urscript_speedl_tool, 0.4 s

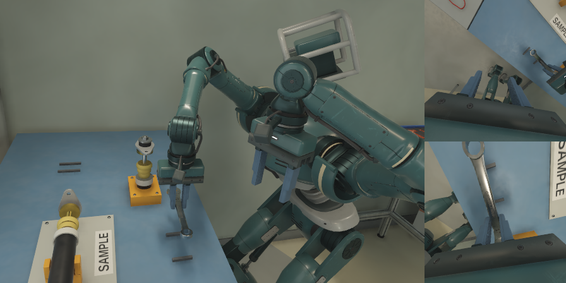R -36 513 721, 0 100 1, -97 0 -24, 18. L 143 321 529, -1 100 0, -66 -1 75, 57. Base. Camera 603, 4 41 91, 99 -10 0

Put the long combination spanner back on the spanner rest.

speedl(in_tool([0.079, 0.011, 0.135, 0.00, -0.01, -0.05]), a=5) # right
rq_move(255) # right
speedl(in_tool([0.000, 0.000, 0.000, 0.00, 0.00, 0.00]), a=5) # left
rq_move(122) # left
set_base([0.000, 0.000, 0.000])
